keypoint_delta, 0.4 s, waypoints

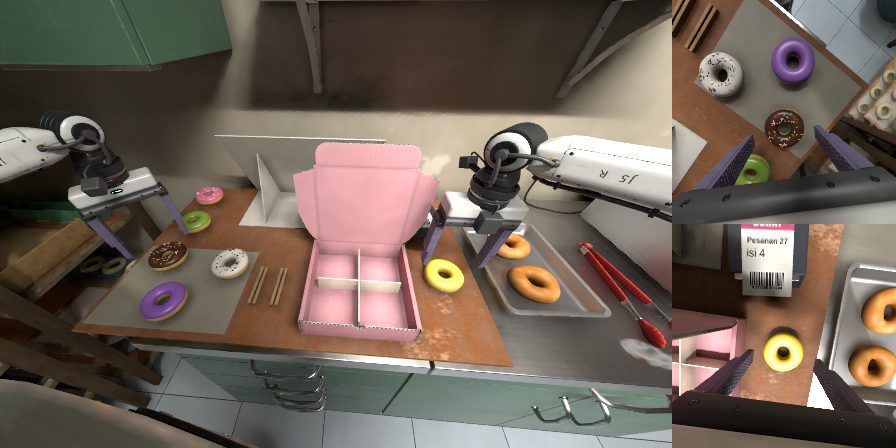R 262 396 321, 0 100 1, 100 0 -7, 110. L -439 395 382, 1 100 0, -75 0 -66, 110. Base. Head 16 42. Camera 481, 0 67 74, 100 0 0

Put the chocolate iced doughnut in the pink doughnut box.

R500500500 L501555500495500502496502500 B500500500 E500500
